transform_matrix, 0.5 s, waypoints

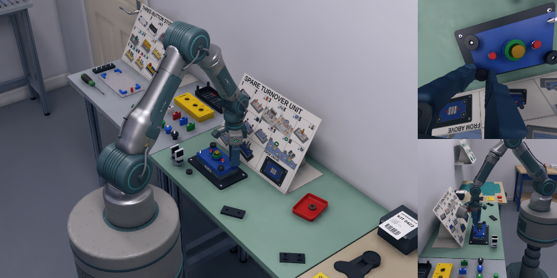R 531 5 928, 0 1 -100, 68 73 0, 23. Base. Camera -745 -1081 2218, 59 56 -58, 68 -74 -2
matrix: -0.729 0.685 -0.001 0.531 0.685 0.729 0.007 0.005 0.005 0.004 -1.000 0.928; gripper: 0.023
base: 0.000 0.000 0.000

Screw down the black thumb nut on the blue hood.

matrix: -0.730 0.684 -0.006 0.531 0.684 0.730 -0.002 0.008 0.004 -0.006 -1.000 0.928; gripper: 0.038
